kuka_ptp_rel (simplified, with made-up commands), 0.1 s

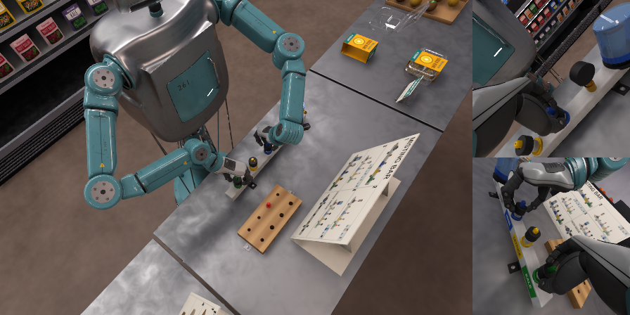R joints 58 49 -87 125 28 -60 54, 390 -117 86, 0 0 -100, 85 53 0, 33, tips 13 22 125, 22 70 125, 4 70 125. L joints 76 7 -95 64 105 -99 -129, 390 62 86, 0 0 -100, 99 -13 0, 31, tips 21 -24 124, 22 -69 125, 4 -71 126. Torso joints 401. Base. Camera 775 -448 1049, -39 35 -85, 76 64 -9

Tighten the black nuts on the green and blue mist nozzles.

R: GRIP(44.8)
L: PTP_REL {A1 -0.02, A2 -0.03, A3 0.03, A4 -0.05, A5 -0.03, A6 -0.03, A7 -0.01}
L: GRIP(46.0)
